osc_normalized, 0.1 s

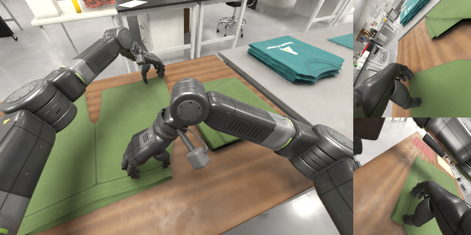R 345 117 34, 0 0 -100, -42 91 0, 60, tips 15 9 125, 21 84 125, 4 84 125, -12 85 122, -27 87 109. L 759 214 29, 9 8 -99, -71 71 0, 60, tips 15 -9 125, 21 -84 125, 4 -85 125, -12 -85 122, -27 -87 109. Base. Head 9 36. Camera 191 14 419, 66 12 -75, 14 -99 -3

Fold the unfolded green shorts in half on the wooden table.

[0.003, 0.001, -0.023, 0.000, 0.000, 0.000, -0.26, 0.000, 0.000, 0.000, 0.000, 0.000, 0.000, 0.000, 0.000, 0.000, 0.000, 0.000, 0.000, 0.000, 0.000, 0.000, 0.002, -0.002, -0.023, 0.000, 0.000, 0.000, -0.26, 0.000, 0.000, 0.000, 0.000, 0.000, 0.000, 0.000, 0.000, 0.000, 0.000, 0.000, 0.000, 0.000, 0.000, 0.000, 0.000, 0.000, 0.000, 0.000, 0.000]
